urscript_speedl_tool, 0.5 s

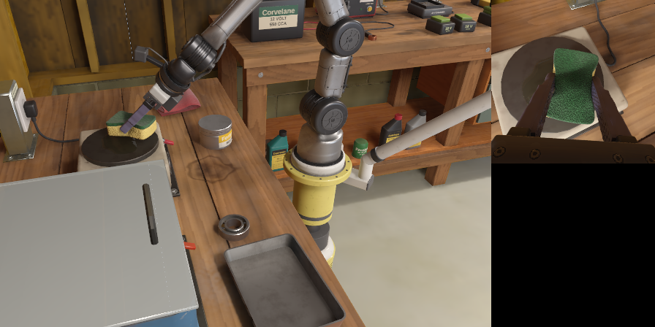R -257 462 861, -69 71 15, 21 0 98, 47. Camera 590, 0 56 83, 100 0 0

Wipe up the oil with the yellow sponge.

speedl(in_tool([-0.019, -0.001, 0.021, 0.00, 0.00, 0.00]), a=5)
rq_move(108)
